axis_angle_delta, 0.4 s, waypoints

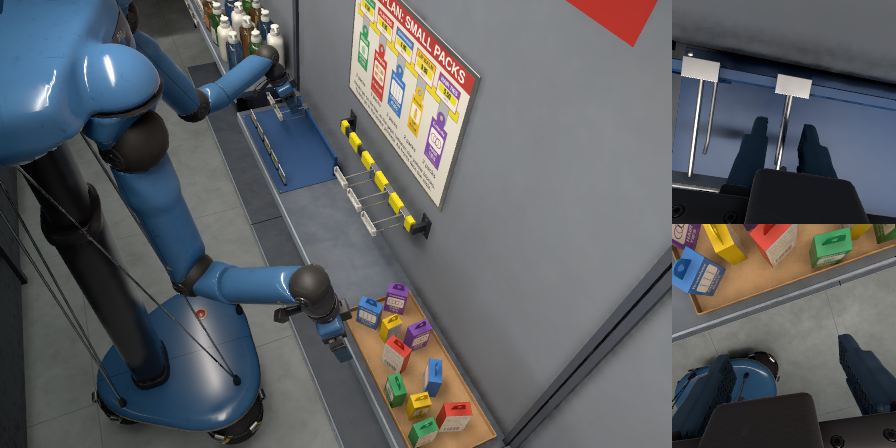R 377 -459 987, 29 -3 -96, -10 -99 0, 94. L 562 481 881, 36 2 -93, 5 -100 0, 30. Base. Camera 141 -951 1988, 26 60 -76, 94 -35 4

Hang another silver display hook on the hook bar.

right position: 0.0 0.0 0.0
left position: 1.7 0.1 -4.1; rotation: 0.05 -0.03 1.00 0.4
base: 0.0 0.0 0.0
